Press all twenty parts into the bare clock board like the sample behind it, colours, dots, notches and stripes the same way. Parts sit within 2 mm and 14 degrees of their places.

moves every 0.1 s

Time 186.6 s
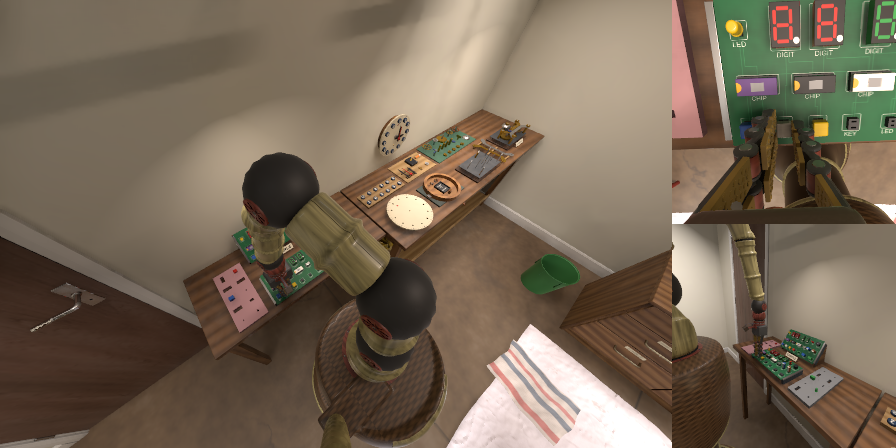C554 R448725332500600500579500561015e479560308

R501505500
R501502500
R501500500
R501499500
hold
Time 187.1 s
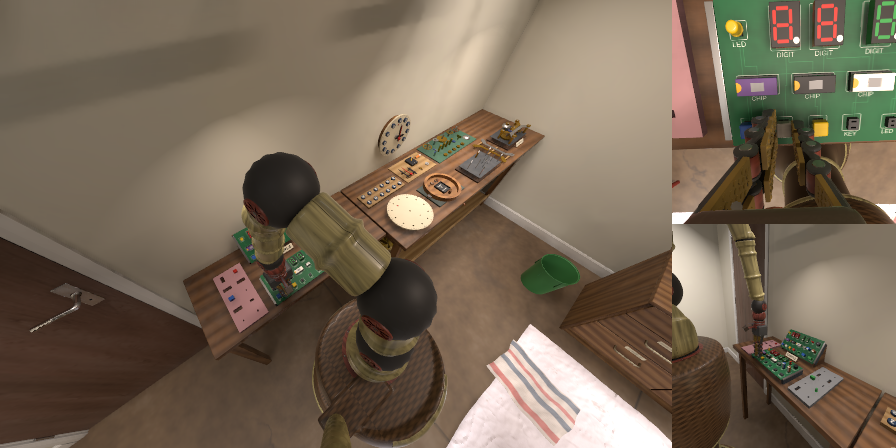C554 R449725331500600500579500561015e480559307

hold
R501499500500500500510
R501499500500500500507
hold
hold
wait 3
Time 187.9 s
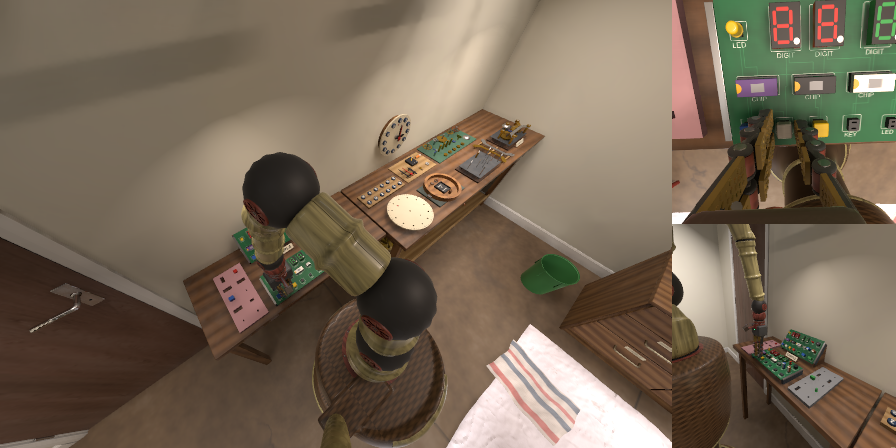C554 R449725331500600500579500561022e481559307

hold
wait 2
R502493500
R500487500
R493483503
R483484507500500500506
